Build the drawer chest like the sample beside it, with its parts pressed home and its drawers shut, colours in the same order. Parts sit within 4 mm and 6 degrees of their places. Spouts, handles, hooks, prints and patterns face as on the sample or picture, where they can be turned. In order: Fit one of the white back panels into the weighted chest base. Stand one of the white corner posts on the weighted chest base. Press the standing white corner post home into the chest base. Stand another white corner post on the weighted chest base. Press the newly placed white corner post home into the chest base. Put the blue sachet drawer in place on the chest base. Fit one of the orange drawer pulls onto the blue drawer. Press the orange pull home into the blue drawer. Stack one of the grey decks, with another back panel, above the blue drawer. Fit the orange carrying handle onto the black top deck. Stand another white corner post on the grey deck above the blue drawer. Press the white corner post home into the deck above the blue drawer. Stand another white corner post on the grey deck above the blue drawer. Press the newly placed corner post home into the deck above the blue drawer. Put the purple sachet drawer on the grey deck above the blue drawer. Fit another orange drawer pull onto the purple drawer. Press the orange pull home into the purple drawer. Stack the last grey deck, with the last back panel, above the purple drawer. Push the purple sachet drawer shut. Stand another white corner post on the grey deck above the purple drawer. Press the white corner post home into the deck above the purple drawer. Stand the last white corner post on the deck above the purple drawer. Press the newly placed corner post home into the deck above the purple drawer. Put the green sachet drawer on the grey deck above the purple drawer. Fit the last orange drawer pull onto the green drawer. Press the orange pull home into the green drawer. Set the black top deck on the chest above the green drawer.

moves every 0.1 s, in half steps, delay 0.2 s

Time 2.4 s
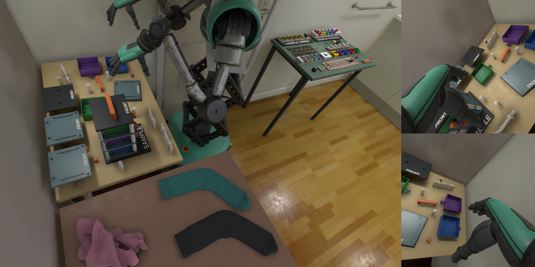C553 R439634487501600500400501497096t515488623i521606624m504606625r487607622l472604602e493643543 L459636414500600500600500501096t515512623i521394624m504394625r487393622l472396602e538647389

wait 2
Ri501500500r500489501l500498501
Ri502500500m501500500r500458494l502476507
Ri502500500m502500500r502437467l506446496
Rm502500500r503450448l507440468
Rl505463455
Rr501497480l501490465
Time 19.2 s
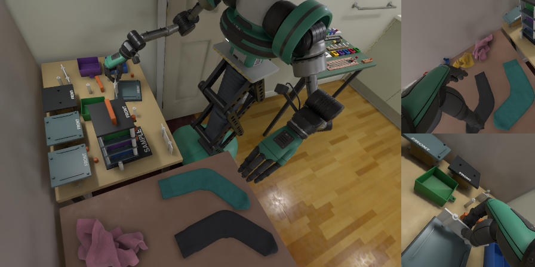C553 R431682448494600499406494468000t515538624i523552625m507550625r490543556l478542551e505641528 L564625322500600500580500560096t515512623i521394624m504394626r487393622l472396602e635630375

R500504500
hold
hold
R500500500
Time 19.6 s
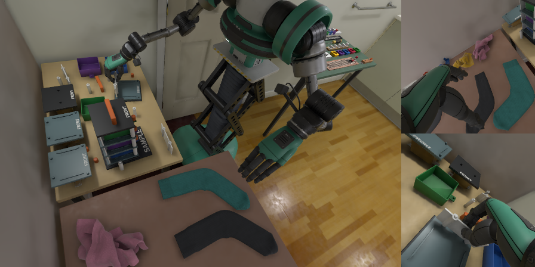C553 R431683448493600500406493467000t515538624i523552625m507550625r490543556l478542551e505641528 L564625322500600500580500560096t515512623i521394624m504394626r487393622l472396602e635630375

R500500500499498499500t501518493i499493497m498489494
R500502500
R500506500
R500508500
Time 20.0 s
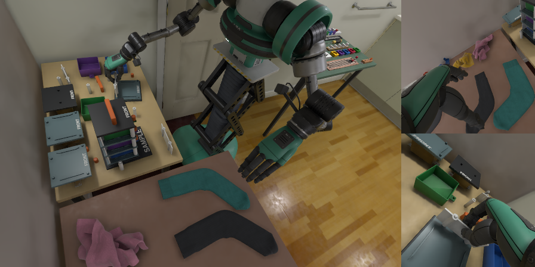C553 R431683448494600500406494466000t515538624i523552625m506550625r490543556l478542551e505641528 L564625322500600500580500560096t515512623i521394624m504394626r487393622l472396602e635630375

R500510500
R500512500
R500514500
hold
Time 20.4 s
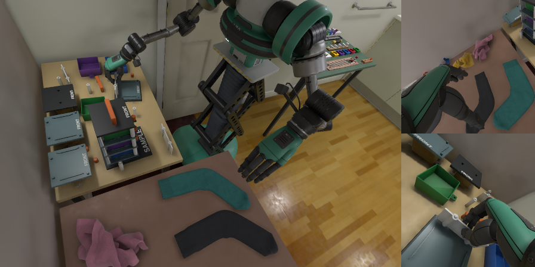C553 R431685448494600500406494466000t515538624i524552625m506550625r490543556l478542551e505641528 L564625322500600500580500560096t515512623i521394624m504394626r487393622l472396602e635630375

R501504501
R501504501500500500500
hold
R501506501t502522491i498492497m499488493
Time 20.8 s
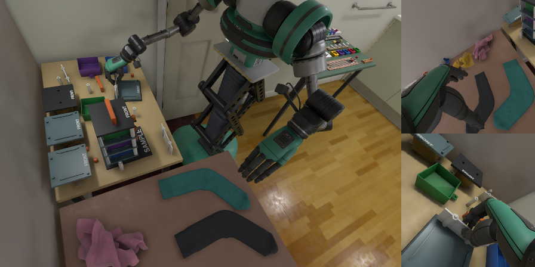C553 R431686448493600499406493466000t515538624i524552625m506550625r490543556l478542551e506641528 L564625322500600500580500560096t515512623i521394624m504394626r487393622l472396602e635630375

R501512501t503530485i497487494m498484490
R503518503501500499500t503531484
R504524504503500497500i496486494m499483489
R507532504504500496500t503531485
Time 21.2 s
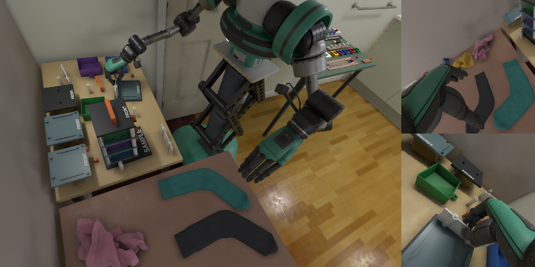C553 R431687448493600499406493466000t515538623i524552625m506550625r490543556l478542551e506642528 L564625322500600500580500560096t515512623i521394624m504394626r487393622l472396602e635630375

R508538506t504531485i496484493m498485491
R507544507
R507544507503500494500
hold
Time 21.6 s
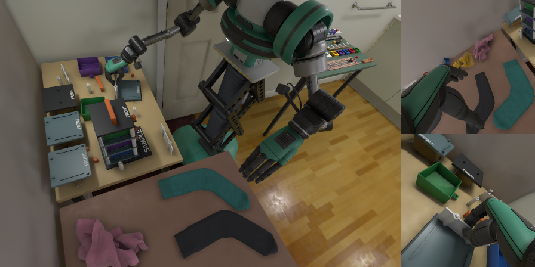C553 R431687448492600500406493466000t515540623i520553625m506551624r490543556l478542551e506642527 L564625322499600500580501560096t515512623i521394624m504394626r487393622l472396602e635630375

R507542507
hold
R507538507t503523490i500486494m499487494
R504526504t501508497i500495498m500495498
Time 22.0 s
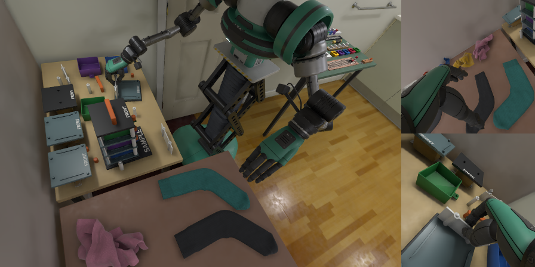C553 R431687448493600500406493465000t515540623i520553625m506551624r490543556l478542551e506642527 L564625322499600500580501560096t515512623i521394624m504394626r487393622l472396602e635630375

R500512503501500499500t500499500i499500500m501500500e497498506
R499504501t500498500i499501500m502501499
R497498500497500500500t500498500i499502500m500501499
R499494499t500498500i500502500m500502500
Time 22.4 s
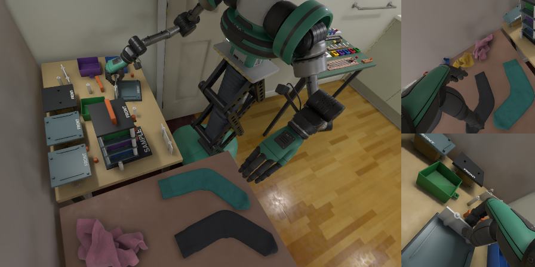C553 R431688448493600500406494465000t515538623i520554626m506552625r490543556l478542551e505641528 L564625322500600500580500560096t515512623i521394624m504394626r487393622l472396602e635630375

Rt500495500i500506500m501507500r500499501l500499501
Rt500488500i501512500m501514500r500499504
R500496500t500484501i502516500m500517501l500499503
R500478500t500484501i502517500m500518501r500499507l501498506
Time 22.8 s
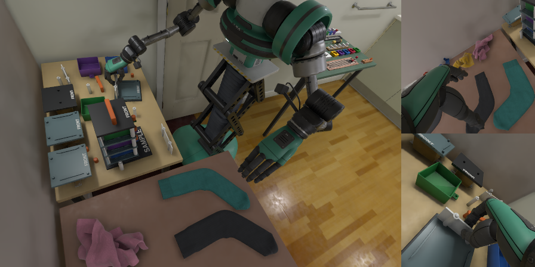C553 R431687448493600499406493466009t515533623i519558625m506557624r490542557l478542552e505641528 L564625322500600500580500560096t515512623i521394624m504394626r487393622l472396602e635630375

R500458500t500491501i503511500l501499504
R501438490r500499505
R506424477t500499500r500500502l500500502
R513418456501500499500
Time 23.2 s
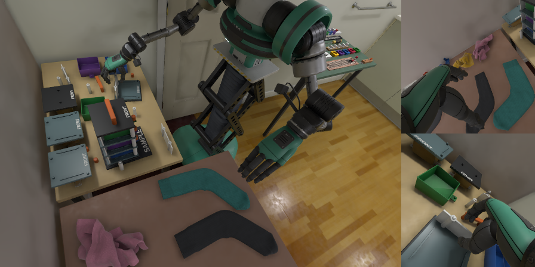C553 R431681448493600499406493466045t515517624i522577625m507577625r490541564l478540557e504640528 L564625322500600500580500560096t515512623i521394624m504394626r487393622l472396602e635630375

R517422438501498499500r500500501
R518428425501496499500l501500501
R518436419500496497500
R520440418l501499501
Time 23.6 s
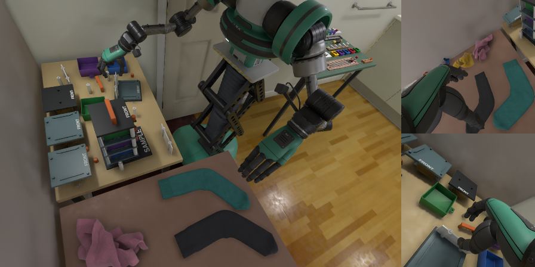C553 R433664438493600499407494464046t515517624i523577625m507578625r490540566l478540559e498640518 L564625322500600500580500560096t515512623i521394624m504394626r487393622l472396602e635630375

R520442415500496497500
R520446412
R520448409500496497500
R520452409500496497500
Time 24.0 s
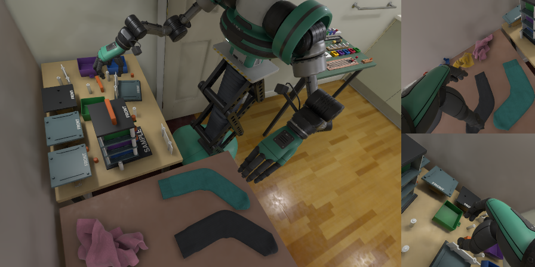C553 R438651419495600499408496462046t515516624i523577625m507578625r490540566l479539560e493636499 L564625322500600500580500560096t515512623i521394624m504394626r487393622l472396602e635630375

R521454408499496499500e477456426
R523454407499494499500e463438438
R521454408500494497500e459426442
R520454409500496497500e474428435
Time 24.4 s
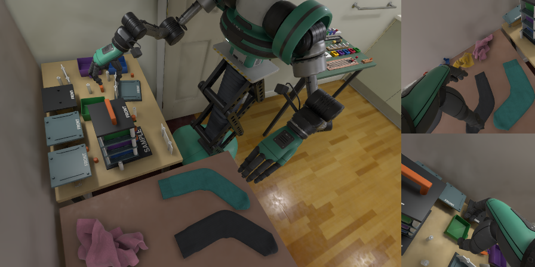C553 R442641399497600500409497459046t515516624i523577625m507578625r490540566l479539560e488627483 L564625322500600500580500560096t515512623i521394624m504394626r487393622l472396602e635630375

R521454411499496499500e497436426
R527452411497494497500
R528454418
R527472431500496497500e517450446
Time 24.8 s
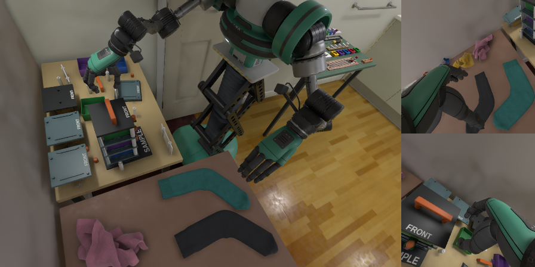C553 R447631380499600500410499456046t515516624i523577625m507578625r490540566l479539560e486612468 L563625322500600500580500560096t515512623i521394624m504394626r487393622l472396602e635630375

R521494448e508460466
R510518473499498499500e499480490
R503532492e493498507
R500524500e493504510
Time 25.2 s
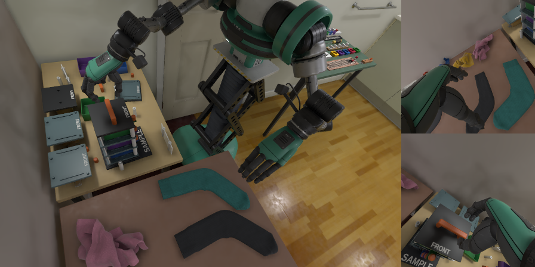C553 R452627366500600501412500453046t515516624i523577625m507578625r490540566l479539560e488604459 L564625322500600500580500560096t515512623i521394624m504394626r487393622l472396602e635630375

hold
hold
R500498500
R499502501t500503500i500497500m500497500
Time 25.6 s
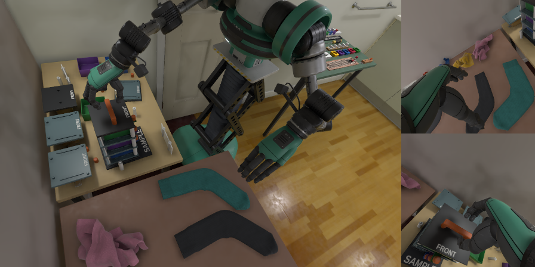C553 R452631366500600500412500453046t515516624i523577625m507578625r490540566l479539560e487604460 L563625322500600500580500560096t515512623i521394624m504394626r487393622l472396602e635630375

R499510501t500505500i500495500m500495500
R500518503t500505500m500495500
R501526501t500504500i500495500m500495500
R500530500t500504500i500495500m500495500
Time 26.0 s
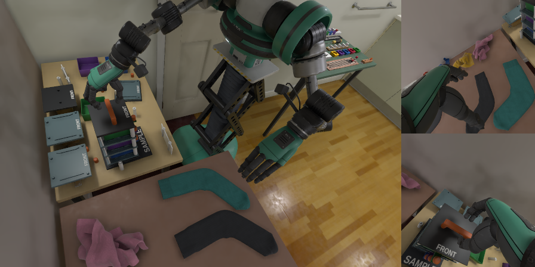C553 R452632366500600500412500453039t515520624i523574625m507574625r490540566l479539560e487605461 L564625322500600500580500560096t515512623i521394624m504394626r487393622l472396602e635630375

R500528500t500504500i500495500m500495500
R500522500t500504500i500495500m500495500
R501514501t500504500i500495500m500495500
R501508501t500504500i500495500m500495500
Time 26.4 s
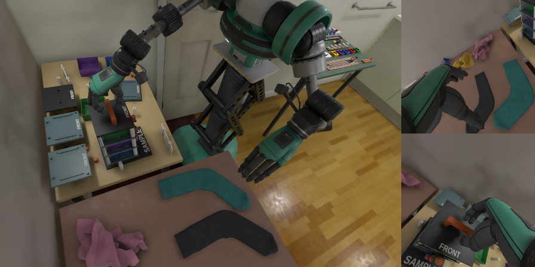C553 R452638366501600500412500453029t515524624i523568625m507568625r490540566l479539560e488608461 L564625322500600500580500560096t515512623i521394624m504394626r487393622l472396602e635630375

Rt500505500i500495500m500495500
Rt500505500i500495500m500495500
Rt500505500i500495500m500495500
Rt500505500m500497500
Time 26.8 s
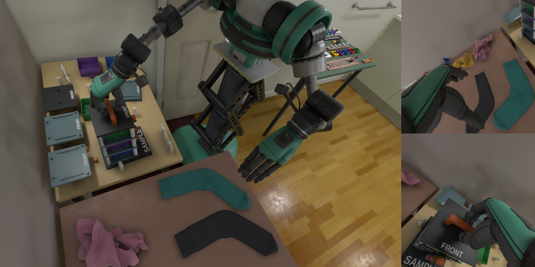C553 R452640366500600500412500453017t515530625i523562626m507562625r490540566l479539560e488608462 L564625322500600500580500560096t515512623i521394624m504394626r487393622l472396602e635630375

Rt499505500i500500499m500500499
Rt500507498i500495498m499496498r500500499
Rt502519493i498489496m499489495r500500497l500500498
Rt503529487i497483494m499484493
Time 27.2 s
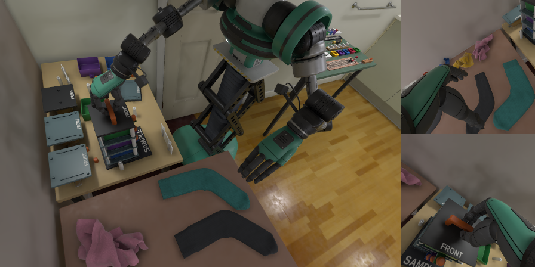C553 R452640366500600500412500453012t515533625i524560626m507560626r490540566l479539560e488608462 L564625322500600500580500560096t515512623i521394624m504394626r487393622l472396602e635630375

R500498500t504531485i497482493m499483492r500500497l501500497
Rt504531485i497482493m499483492r500500497
Rr500500497l501501497
Rr500500497
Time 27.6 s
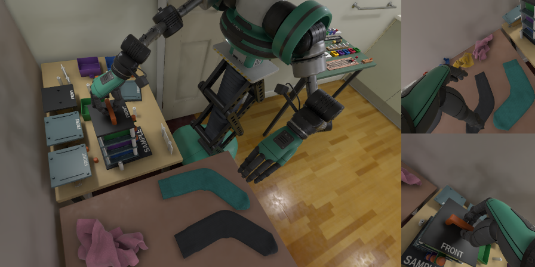C553 R452640366501600500412501453008t515535624i524558625m506558625r490540563l479539557e488608462 L563625322500600500580500560096t515512623i521394624m504394626r487393622l472396602e635630375

R500492500r500500497l500500498
R500488500l500500498
Rr500501497l500500498
hold
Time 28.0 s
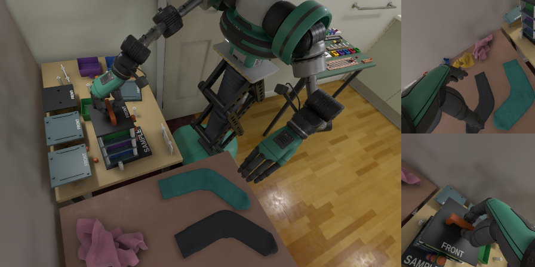C553 R452640366501600500412501453006t516537624i524558625m509557625r490540560l479539554e488608462 L563625322500600500580500560096t515512623i521394624m504394626r487393622l472396602e635630375

hold
R503484500r499501499l500501499
R503480500
R503476500
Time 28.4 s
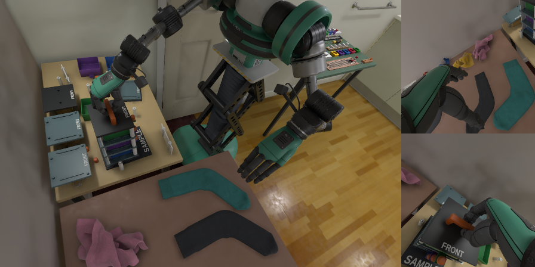C553 R452640366501600500412501453006t516536624i524558626m509557626r490541557l479540552e488608461 L563625322500600500580500560096t515512623i521394624m504394626r487393622l472396602e635630375

R501474501m496483490r500501499l500501499
R503478503
R503472503
R503476503t506529486i497482492m504485491r500501499
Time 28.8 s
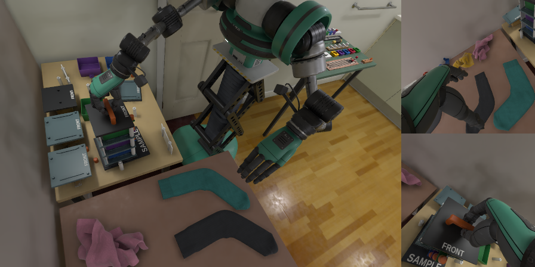C553 R452638366501600500412501453006t515537624i524558626m503557626r490542556l478541551e488607461 L563625322500600500580500560096t515512623i521394624m504394626r487393622l472396602e635630375

R504482501500498503500t504530485m505487492
hold
hold
Rt503529486i494484493m497484491
